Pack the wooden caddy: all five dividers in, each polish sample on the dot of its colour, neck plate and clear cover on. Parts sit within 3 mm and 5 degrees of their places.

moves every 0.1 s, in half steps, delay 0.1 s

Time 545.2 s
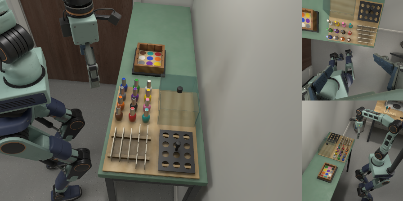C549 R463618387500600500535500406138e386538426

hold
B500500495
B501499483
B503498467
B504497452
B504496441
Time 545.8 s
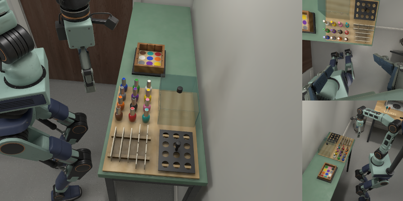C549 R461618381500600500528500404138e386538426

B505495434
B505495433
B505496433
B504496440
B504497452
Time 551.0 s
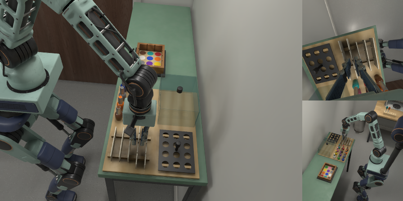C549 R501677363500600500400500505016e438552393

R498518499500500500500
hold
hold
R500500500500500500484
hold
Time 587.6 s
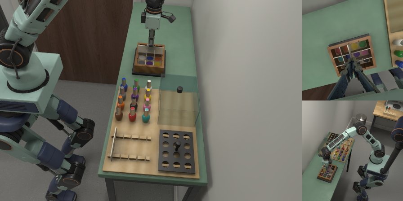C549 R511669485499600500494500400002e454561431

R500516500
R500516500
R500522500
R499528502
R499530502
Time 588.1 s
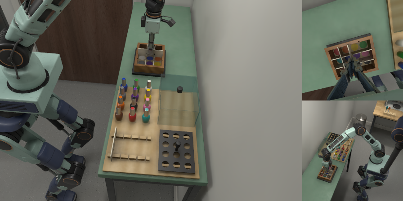C549 R511674485499600500494500400002e456562431

R499526502
R500520500
R500514500
R502508501
R502506501
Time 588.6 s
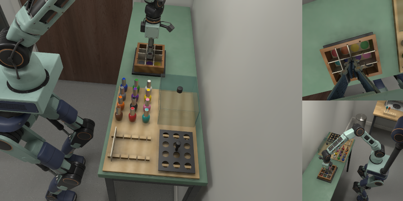C549 R511680485499600499494499400002e458565432

hold
hold
hold
R499500502500500500510
hold
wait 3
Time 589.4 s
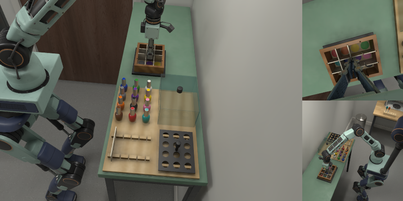C549 R511680485499600499494499400002e458565432

hold
hold
hold
R501490498
R501470498
R499446495
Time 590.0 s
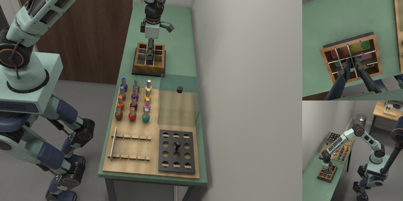C549 R511679485499600499494499400016e458565432

R496426488500502500500
R491428464500508500500
R481452430500518500500
R476476404500528500500
R474492403500534500500e455466459
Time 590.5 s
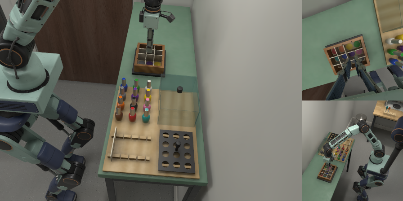C549 R509664476500600500487500401016e448555426

R474498407499538502500
R474500407499540502500
R475500406499538502500
R476500407499538502500
R476500407499538502500
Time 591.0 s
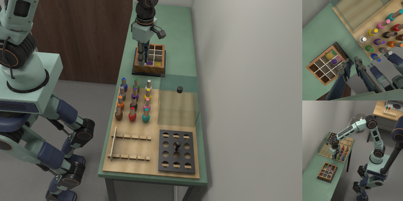C549 R502663450500600500454500411016e435547417

R474500407500538500500
R474500407500538500500
R475502408499538502500
R475502408499538502500
R476502407497538501500
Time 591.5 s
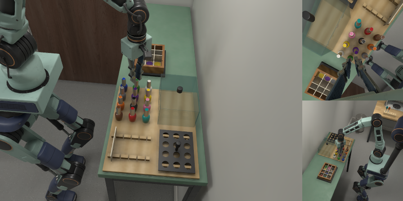C549 R495663425500600501425500434016e424543413

R475504406497538501500
R474506407500538500500
R475506408500538500500
R475508406499538502500
R476510407497538501500
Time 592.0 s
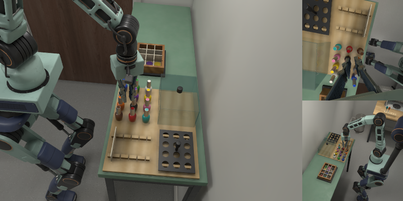C549 R489664400500600501406500465016e419541410

R475512406498538499500
R473514409500536500500
R473516405499534502500
R479520415497526501500e509510466
R482524436498514499500
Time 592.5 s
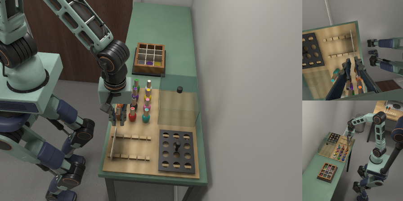C549 R482667374500600501400500499016e420543403

R490522459
R496518484
R499510497
R499504502
hold
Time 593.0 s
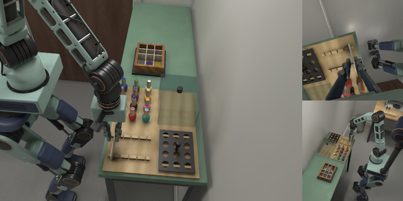C549 R479672364500600501400500505016e423545398

hold
R500514500
R499526502499502502500
R500532500
R500530500
